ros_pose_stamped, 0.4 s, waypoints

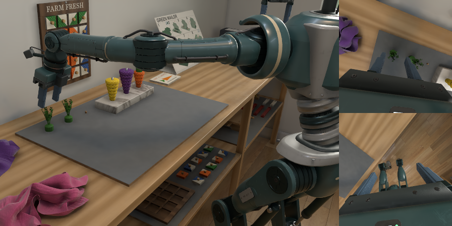R 396 -130 1143, 0 0 -100, 0 -100 0, 110. L 347 766 915, 22 18 -96, 64 -76 1, 52. Base. Camera -727 862 1366, 82 -40 -42, -41 -91 6
right_pose: {position: {x: 0.3956, y: -0.1300, z: 1.1430}, orientation: {x: -1.000, y: 0.000, z: 0.000, w: 0.001}}
right_gripper: {position: 0.1100}
left_pose: {position: {x: 0.3466, y: 0.7663, z: 0.9151}, orientation: {x: -0.929, y: -0.340, z: -0.136, w: 0.045}}
left_gripper: {position: 0.0523}
base: {forward: 0.0000, left: 0.0000, turn_left: 0.000}

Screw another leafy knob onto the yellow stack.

right_pose: {position: {x: 0.3949, y: -0.1305, z: 1.1431}, orientation: {x: -1.000, y: 0.000, z: 0.000, w: 0.001}}
left_pose: {position: {x: 0.3440, y: 0.7702, z: 0.9129}, orientation: {x: -0.929, y: -0.342, z: -0.136, w: 0.047}}
base: {forward: 0.0001, left: -0.0001, turn_left: 0.000}
